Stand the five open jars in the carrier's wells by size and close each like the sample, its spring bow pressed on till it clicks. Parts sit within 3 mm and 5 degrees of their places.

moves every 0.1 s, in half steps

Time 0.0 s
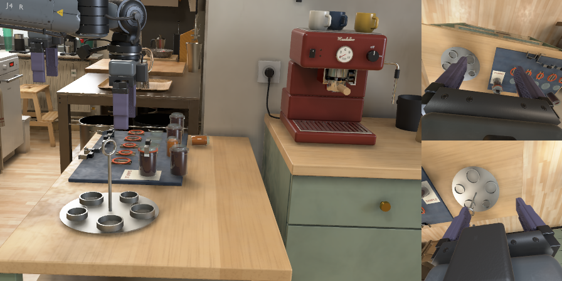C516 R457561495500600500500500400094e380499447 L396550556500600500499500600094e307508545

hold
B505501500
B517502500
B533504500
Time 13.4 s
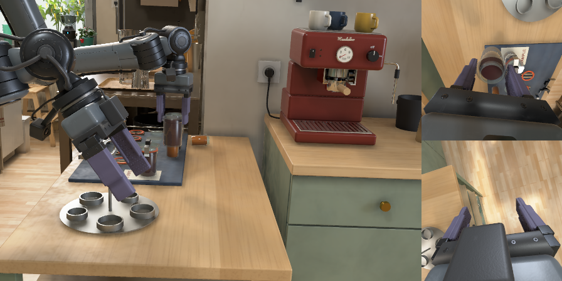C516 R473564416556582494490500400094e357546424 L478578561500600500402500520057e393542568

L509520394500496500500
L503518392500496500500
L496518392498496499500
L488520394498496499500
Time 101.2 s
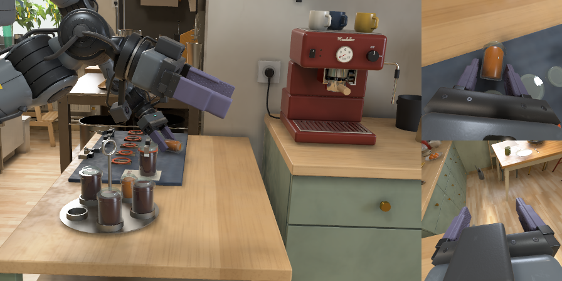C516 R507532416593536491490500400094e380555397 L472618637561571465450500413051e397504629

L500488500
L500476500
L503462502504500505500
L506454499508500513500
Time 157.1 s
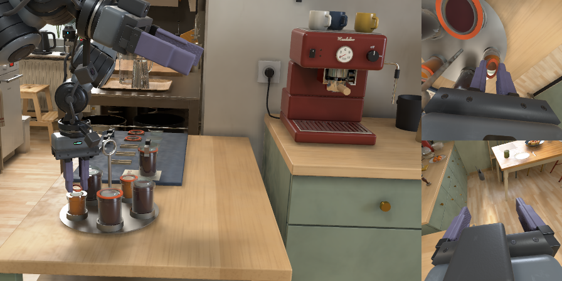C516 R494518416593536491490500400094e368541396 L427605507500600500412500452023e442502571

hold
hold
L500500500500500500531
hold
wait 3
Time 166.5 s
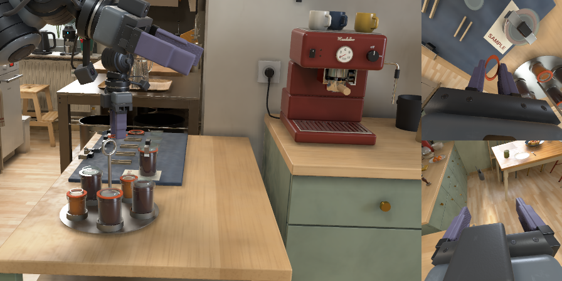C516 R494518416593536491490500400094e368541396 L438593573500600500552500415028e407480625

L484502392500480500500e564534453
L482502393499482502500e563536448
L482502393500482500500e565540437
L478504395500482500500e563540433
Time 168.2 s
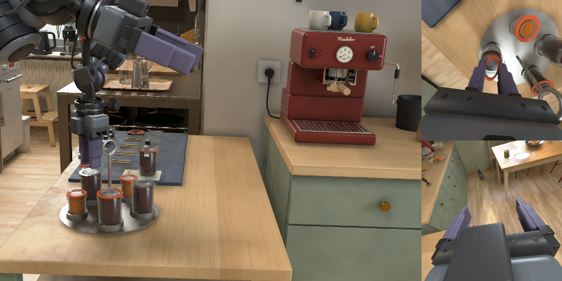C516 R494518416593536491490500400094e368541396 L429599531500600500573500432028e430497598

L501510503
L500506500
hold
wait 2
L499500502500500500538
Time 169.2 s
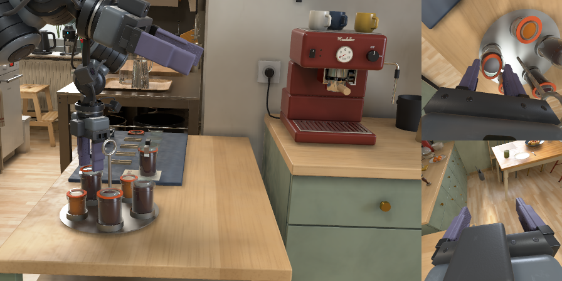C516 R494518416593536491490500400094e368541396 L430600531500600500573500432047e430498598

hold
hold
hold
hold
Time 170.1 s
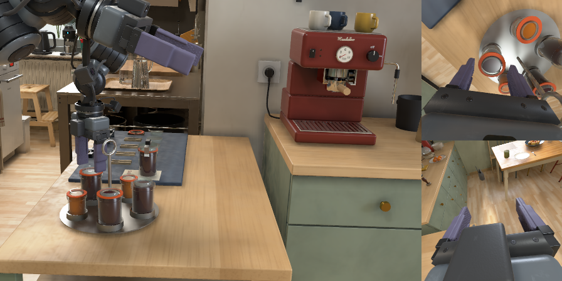C516 R494518416593536491490500400094e368541396 L430600531500600500573500432066e430498598

L501492503
L503480509
L512470529500496500500
L518464553500494500497
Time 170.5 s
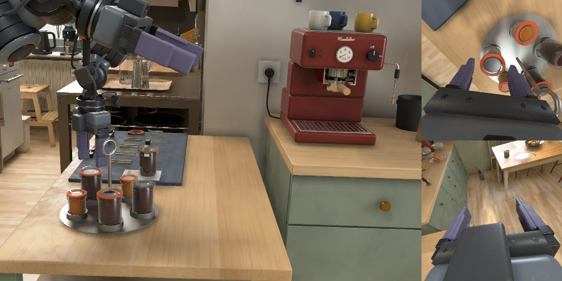C516 R494518416593536491490500400094e368541396 L431596534500600500574500433066e429495601

L524462573500494500500
L528464585500492500500
L532468590500492500500
L532470590500492500500
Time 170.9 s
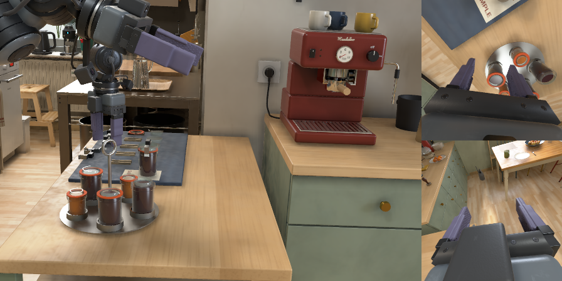C516 R494518417593536491491500400094e368541396 L437588552500600499577499437063e419485616

L531474592500492500500
L531480595500492500500e450460539
L533486596502492501500
L534492594500490500500
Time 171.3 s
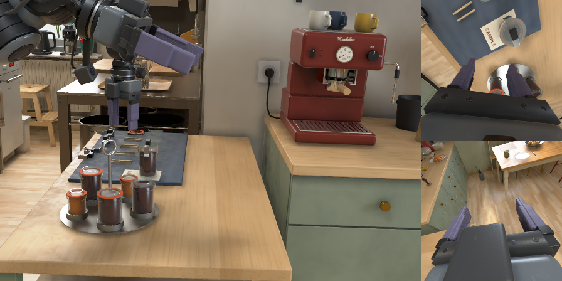C516 R494518417593536491491500400094e367541396 L444583573500600500581500442063e408477625

L530504593500490500500
L530516593500492500500
L530534586500492500500
L528552578501492498500
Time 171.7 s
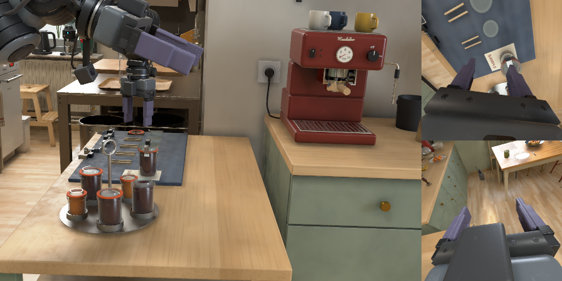C516 R494518417593536491491500400094e368541396 L451587593500600499585500447063e402476628

L521572559501494498500
L515584543
L510582525500498500500e531534477
L503572514
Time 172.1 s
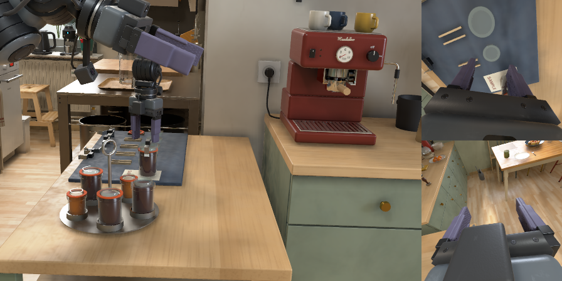C516 R494518416593536491490500400094e368541396 L455604603499600499587500450063e406482624

L503552507
L499532502
L500514500
L500504500
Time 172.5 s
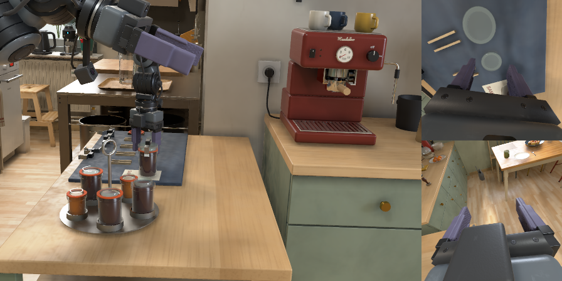C516 R494518416593536491490500400094e368541396 L455612604500600499587500450063e409487622

hold
hold
hold
L500506500
L500514500
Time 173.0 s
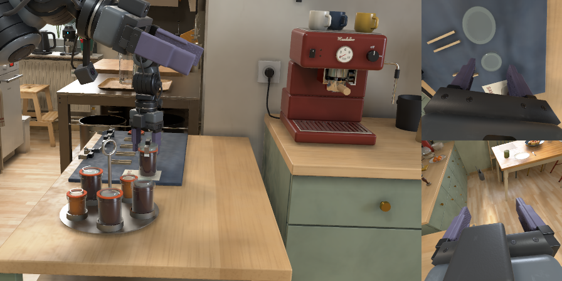C516 R494518416593536491490500400094e368541396 L455613604500600499587500450063e409487621

L498526499
L500532500
L500526500
L500518500
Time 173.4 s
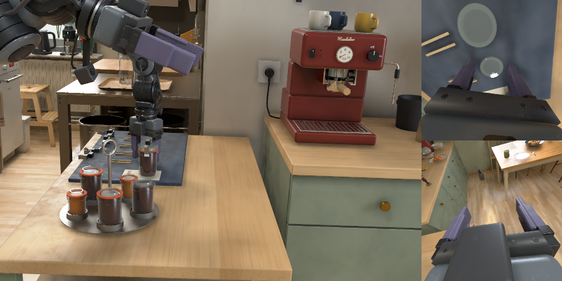C516 R494518416593536491490500400094e368541396 L455619604500600499587500450063e411491619

hold
L500502500
L500500500500500500495
hold
hold
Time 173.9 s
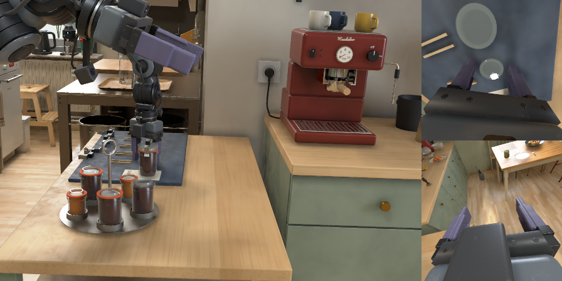C516 R494518416593536491490500400094e368541396 L455620604500600499587500450063e411491619

hold
L498500499500500500495
hold
L500500500500500500495
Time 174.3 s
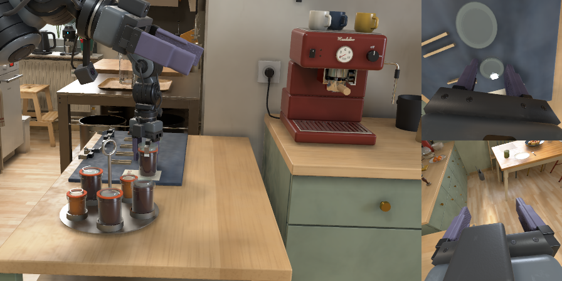C516 R494518416593536491490500400094e368541396 L455620604500600499587500450053e411491619

hold
L500500500500500500495
hold
L500500500500500500495
hold
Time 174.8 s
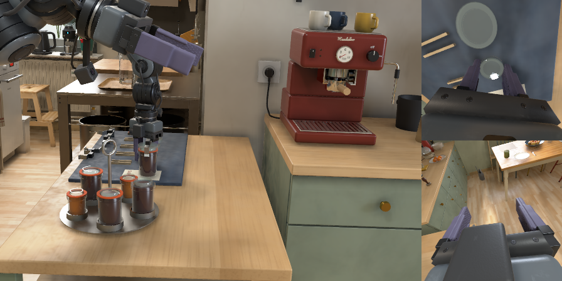C516 R494518416593536491490500400094e368541396 L455620604500600499587500450044e411491619

hold
hold
L500488500
L501472498
L501448498
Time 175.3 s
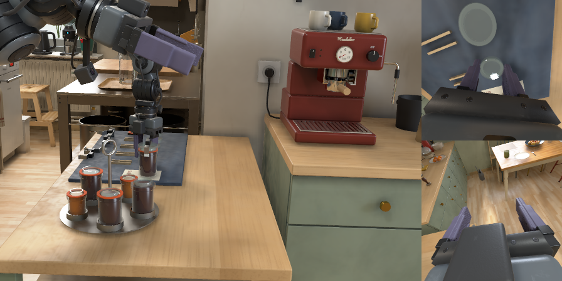C516 R494518416593536491491500400094e368541396 L455616604500600499587500450044e410490620

L499426494
L494410484
L487406468
L482414447e482462517
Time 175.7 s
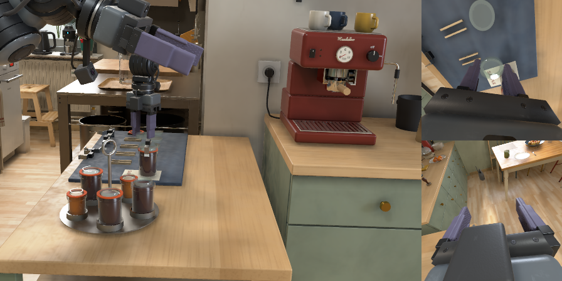C516 R494518417593536491491500400094e368541396 L453596599500600500587499450044e403480626

L478426431e492472509
L473442418e504484501
L465460410
L462476404500502500500
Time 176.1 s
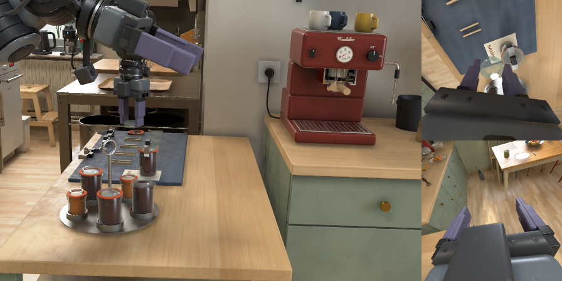C516 R494518416593536491490500400094e368541396 L446584580500600500587500450044e403476627

L462486401
L461496398
L459504402
L456510402e560528456
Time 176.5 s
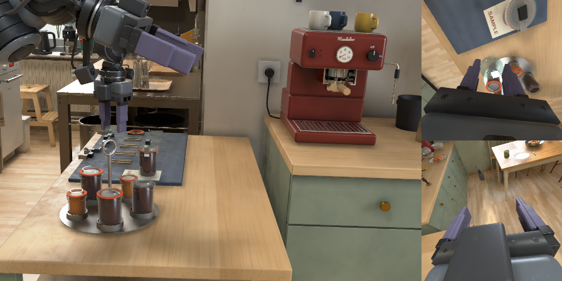C516 R494518416593536491490500400094e368541396 L437584558500600500586499450044e412481622

L456514402e563536443
L459518402500502500500e563544436
L459520402
L465522403
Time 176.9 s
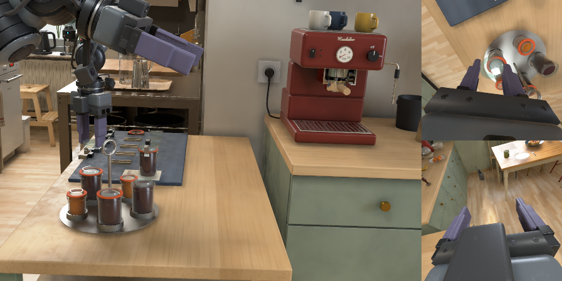C516 R494518416593536491490500400094e368541396 L429587539500600500586499449044e426490607

L473526402
L485530399499502502500
L495532401
L505538415
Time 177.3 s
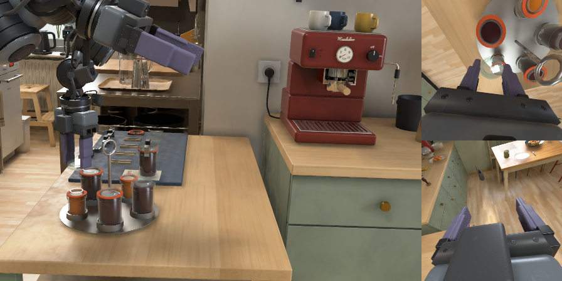C516 R494518416593536491490500400094e368541396 L425595514500600499586500448044e436501586

L512542434e515528426
L512536460
L508526484
L501516498
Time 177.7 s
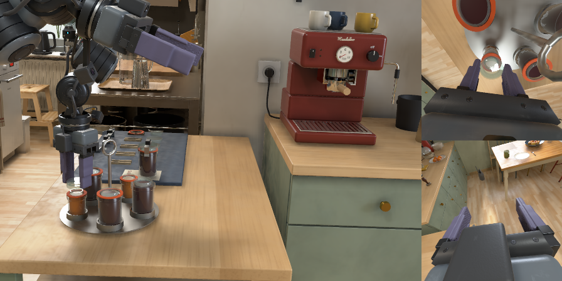C516 R494518416593536491490500400094e368541396 L427602507499600499586500448044e438506576

hold
hold
hold
L500502500
L501506498
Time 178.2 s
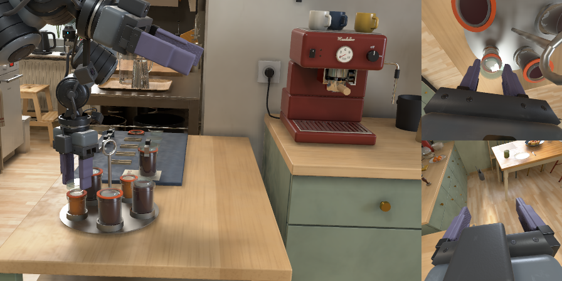C516 R494518416593536491490500400094e368541396 L427603507500600499586500448044e437506576

L499510497
L498512499
L499512502
L499510502
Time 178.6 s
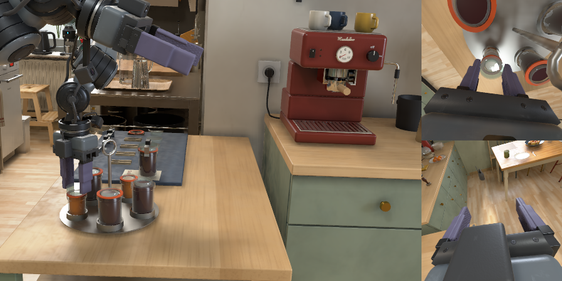C516 R494518416593536491490500400094e368541396 L427606507500600499586500448044e437508575

L500508500
hold
hold
hold
L500502500
hold
L500504500
hold
hold
L500500500
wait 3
L500500500500500500513
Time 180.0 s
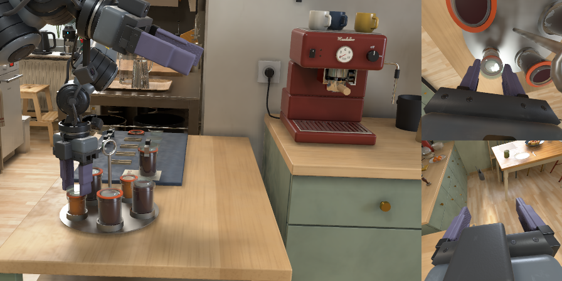C516 R494518416593536491490500400094e368541396 L427606507500600499586500448044e436508575

hold
hold
hold
hold
hold
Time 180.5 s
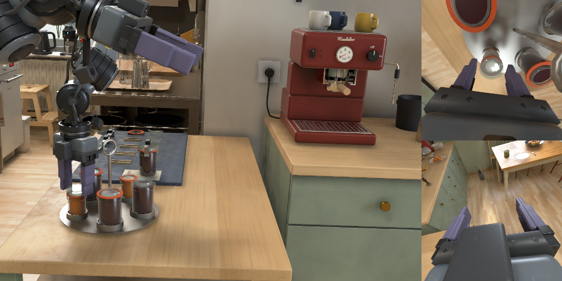C516 R494518416593536491490500400094e368541396 L427606507500600499586500448057e436508575

L499490502
L495480508501502498500
L484466525501508498500
L472456546500514500517
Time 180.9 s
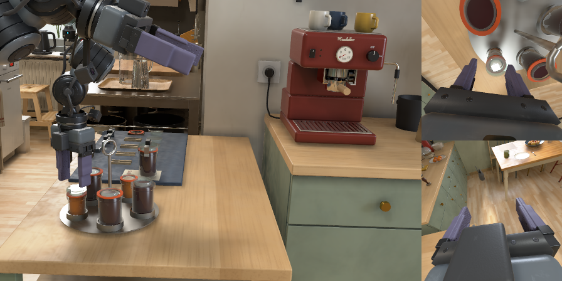C516 R494518416593536491490500400094e368541396 L424601511500600499583499445057e437506578

L474458573500518500500
L481466591502522501500
L500474598502524501500
L522480598499524502500e459444595
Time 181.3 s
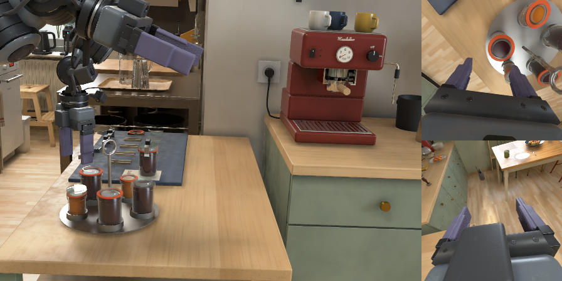C516 R494518416593536491491500400094e368541396 L422593530500600500573500431074e432498596

L538482596499524502500e455442588
L547484593500524500500e454446575
L551488590500524500500
L554490590500526500500
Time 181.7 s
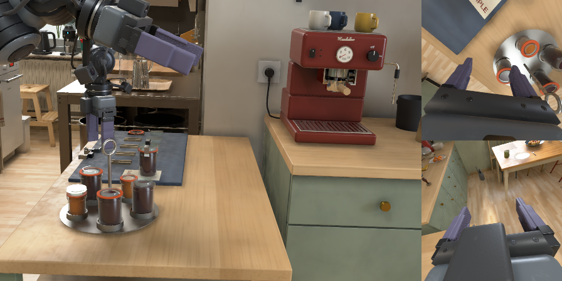C516 R494518416593536491491500400094e368541396 L433590551500600500559500419074e421486613

L553490592500526500500
L551492593500524500500
L549494594500524500500
L546496594500526500500
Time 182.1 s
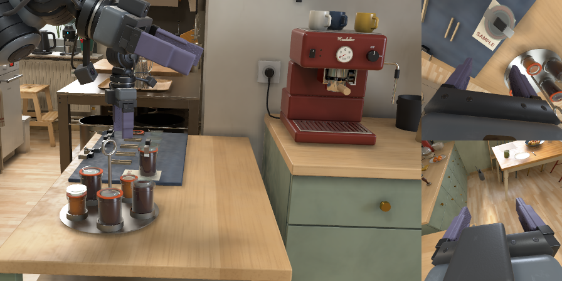C516 R494518416593536491491500400094e368541396 L444588572499600499542500409074e411478623

L539500597500526500500e470476521
L535504599501524498500
L530510601501524498500
L524514602500526500500
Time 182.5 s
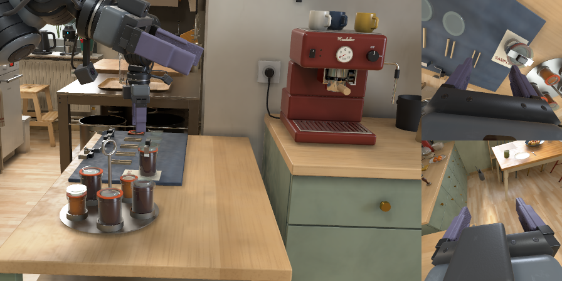C516 R494518416593536491491500400094e368541396 L452590594500600500524500403074e405474627

L520522601500524500500
L515532598500524500500
L510548590500522500500
L508560579501520498500
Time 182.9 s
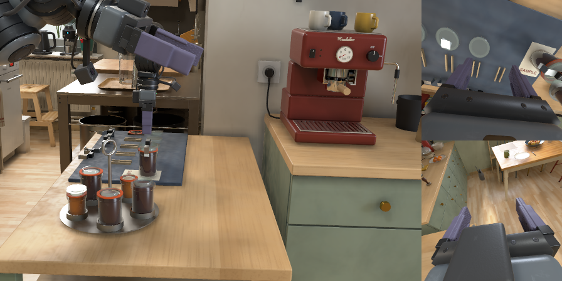C516 R494518417593536491490500400094e368541396 L455597613499600499508499400074e403476627

L503568557501514498500e525526483
L501568534500508500500
L502554516
L499534504501502498500
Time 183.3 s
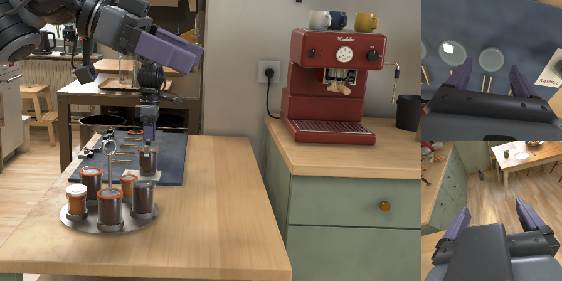C516 R494518416593536491490500400094e368541396 L455612622499600499501499400074e409483623

L500516500
hold
hold
hold
L500506500
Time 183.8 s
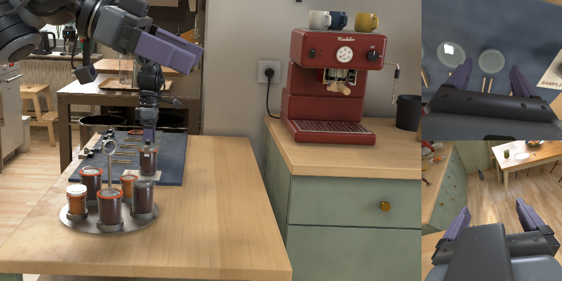C516 R494518416593536491490500400094e368541396 L455613622500600500500500400074e410484622

L500512500
L500522500
L502528501
L500526500
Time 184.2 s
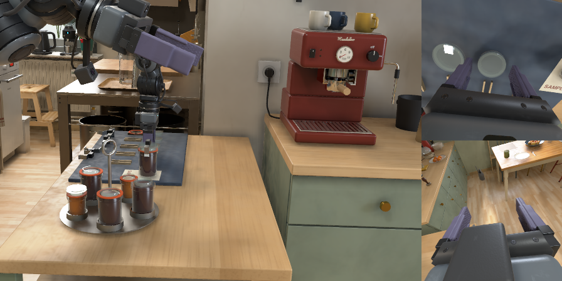C516 R494518416593536491490500400094e368541396 L455617622500600500500500400074e411487620

L501516498
L500508500
hold
hold
L500500500500500500495
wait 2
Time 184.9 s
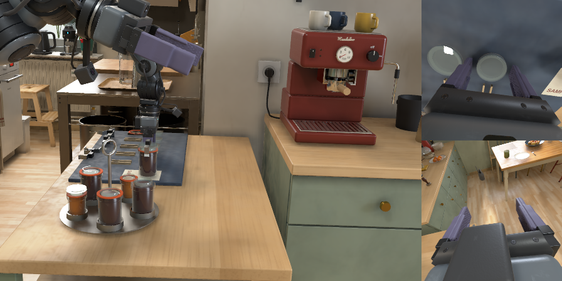C516 R494518416593536491490500400094e368541396 L455620622500600500500500400074e412489619

hold
hold
L500500500500500500495
hold
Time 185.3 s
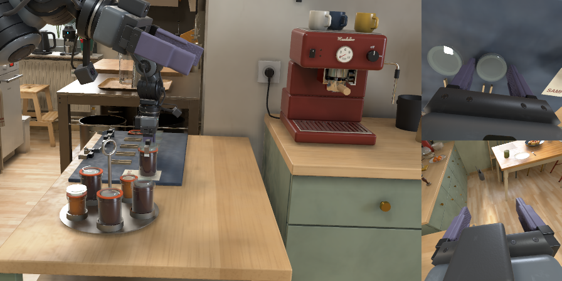C516 R494518416593536491490500400094e368541396 L455620622500600500500500400064e412489619

L500500500500500500495
hold
L500500500500500500495
hold
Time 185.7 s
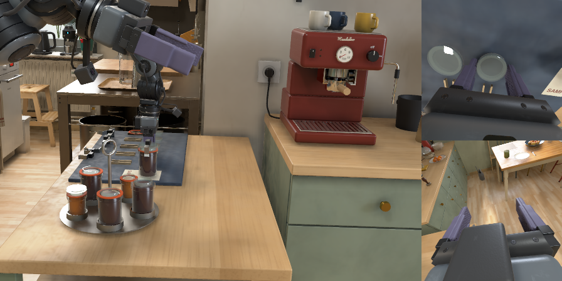C516 R494518416593536491490500400094e368541396 L455620622500600500500500400057e412489619

L500500500500500500495
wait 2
L502488501
L500472500
L501450496
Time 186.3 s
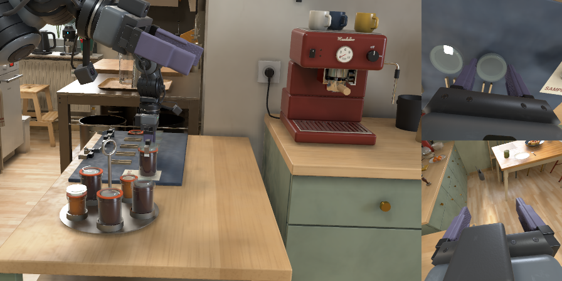C516 R494518416593536491490500400094e368541396 L456617622500600500500500400057e411487620

L499432487500502500500
L500420471499508502500
L499418450499514502500
L501428429500516500500
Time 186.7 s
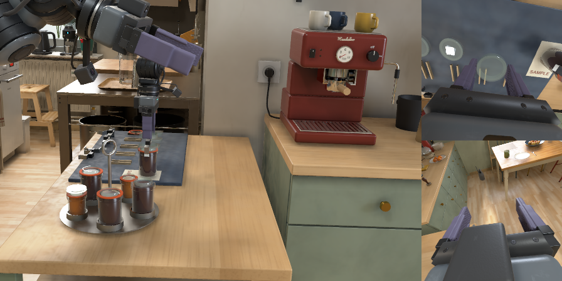C516 R494518417593536491491500400094e368541396 L455602617500600500496500400057e405477626

L500442416500520500500e499474504
L501458407499524502500e522482493
L503468400499524502500
L505476398500524500500
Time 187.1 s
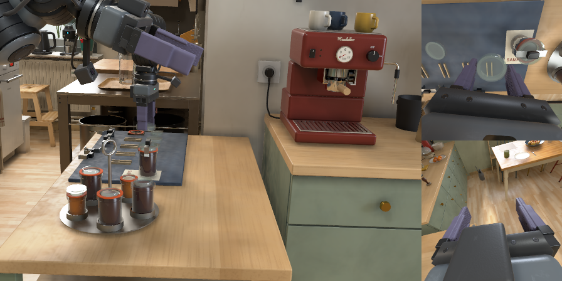C516 R494518416593536491490500400094e368541396 L456590595500600500478500403057e407473626

L505484398500524500500
L507492397499524502500
L511496395499526502500
L513498396500526500500
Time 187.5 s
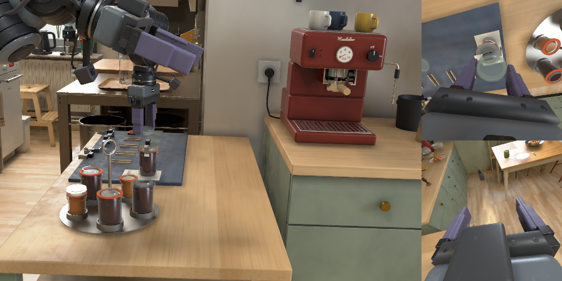C516 R494518416593536491490500400094e368541396 L457587575500600500462500408057e419475618

L514500397500526500500e570508440
L516504398500526500500
L519506398500524500500
L519510398500524500500
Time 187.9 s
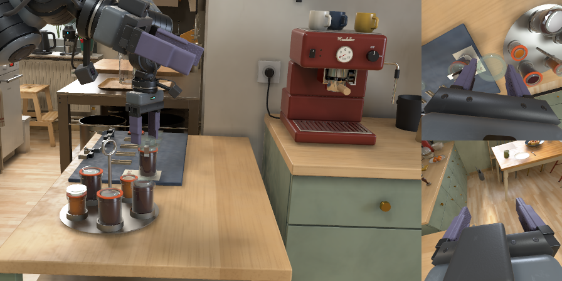C516 R494518416593536491490500400094e368541396 L461588549500600500442500418057e433478604

L519510398500526500500
L516512398500526500500
L512514398500524500500
L500514397498524499500
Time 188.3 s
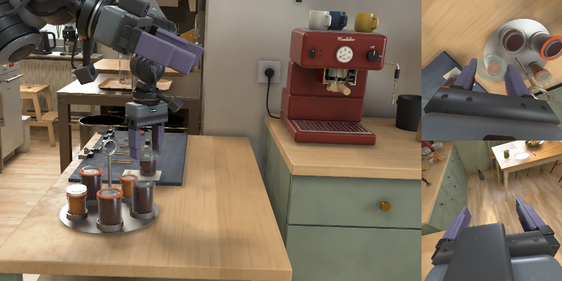C516 R494518416593536491490500400094e368541396 L464591527499600500428500431057e444482585

L489516400498526499500
L470518407500526500500e522514419
L454518413500524500500
L445516431500522500500
